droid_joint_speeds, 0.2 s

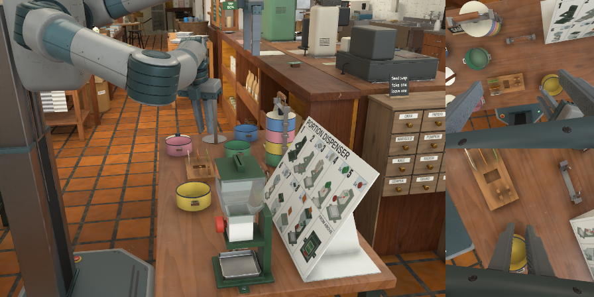R joints 74 48 -82 127 73 -81 20, 505 -166 223, 12 19 -97, 86 -51 1, 19. L joints 106 -3 -90 59 104 -97 63, 663 -103 458, 0 0 -100, 0 -100 0, 128. Torso joints 796. Base. Camera 418 -1348 624, 11 92 -37, 99 -12 -2

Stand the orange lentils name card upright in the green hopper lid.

[-0.08, -0.54, -0.19, -0.23, -0.16, 0.06, -0.26, 0.85, 0.00, 0.00, 0.00, 0.00, 0.00, 0.00, 0.00, 0.00, 0.000, 0.000, 0.000, 0.00]
